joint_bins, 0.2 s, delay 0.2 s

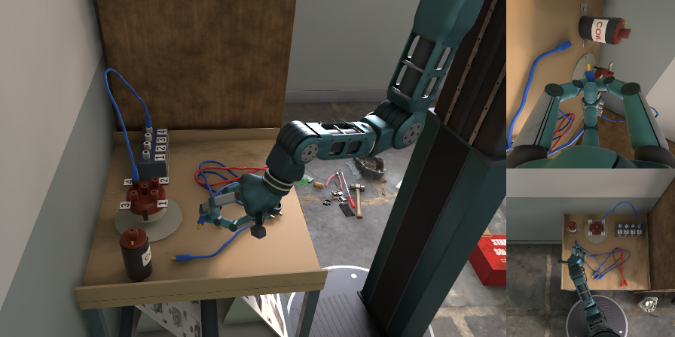R joints -13 2 102 0 -77 51, 543 34 111, 79 -32 -51, 29 -54 79, 9, tips 0 -11 153, 12 7 150, 12 -7 130. Torso joints 815. Base. Camera 659 632 705, -26 -74 -62, -96 29 5

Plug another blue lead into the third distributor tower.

122 126 133 106 119 104 16 128 128 128 128 128 128 128 128 128 128 128 128 128
